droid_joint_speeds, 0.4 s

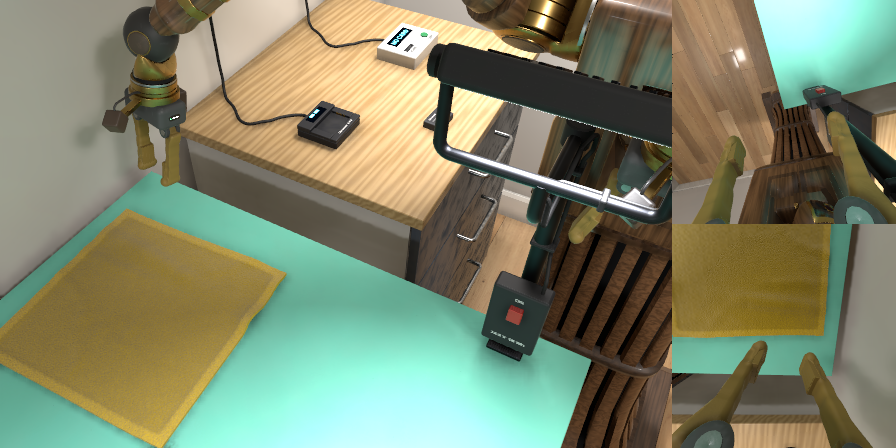R joints 134 34 -47 76 33 -46 -64, 386 -673 129, 19 -4 -98, -21 -98 0, 42. L joints 123 12 82 101 121 84 -95, 365 -17 284, 0 0 -100, 0 -100 0, 100. Torso joints 323. Camera 895 -59 774, -60 -35 -72, -50 87 -1

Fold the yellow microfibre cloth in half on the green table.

[-0.75, 0.43, 0.46, -0.91, 0.09, -0.14, 0.16, 0.61, 0.00, 0.00, 0.00, 0.00, 0.00, 0.00, 0.00, 0.00, 0.000]
